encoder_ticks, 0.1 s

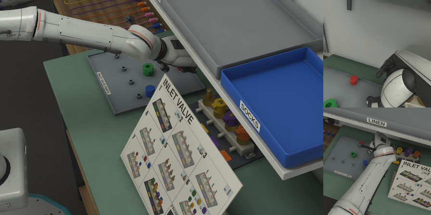R joints 0 13 100 42 37 -46, 720 146 118, 8 43 -90, 98 12 14, 40, tips 21 24 176, 21 109 178, 9 62 105, -14 57 93, -30 55 85. Torso joints 320. Base. Camera 407 -1131 1130, 14 72 -68, 98 -22 -3
2047,2194,3181,2520,2473,1528,40,21,24,176,21,109,178,9,62,105,-14,57,93,-30,55,85,320,0,0,2048

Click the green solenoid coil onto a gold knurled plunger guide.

2053,2238,3158,2583,2622,1328,40,22,24,176,21,109,178,9,62,105,-14,57,93,-30,55,84,320,0,0,2048
